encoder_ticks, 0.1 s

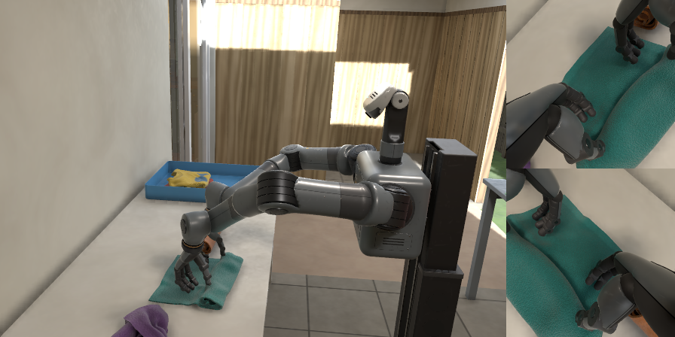R joints 69 50 -77 95 76 -65 53, 585 -84 850, -44 5 -89, 88 19 -43, 45, tips 17 17 123, 26 77 124, 6 80 124, -15 78 121. L joints 98 44 -114 89 107 -43 37, 595 84 849, -45 4 -89, -83 34 44, 42, tips 17 -19 123, 26 -77 125, 6 -78 124, -15 -78 121. Torso joints 628. Base. Camera 321 1264 1605, 10 -95 -30, -99 -11 3
2829,2615,1172,3132,2916,1308,2649,45,17,17,123,26,77,124,6,80,124,-15,78,121,3161,2550,756,3063,3263,1560,2472,42,17,-19,123,26,-77,125,6,-78,124,-15,-78,121,628,0,0,2048

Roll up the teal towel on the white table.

2821,2628,1165,3163,2910,1311,2669,46,17,16,123,26,77,125,6,78,124,-15,77,121,3164,2561,746,3094,3257,1567,2488,47,17,-15,123,26,-78,125,6,-77,124,-15,-77,121,629,0,0,2048
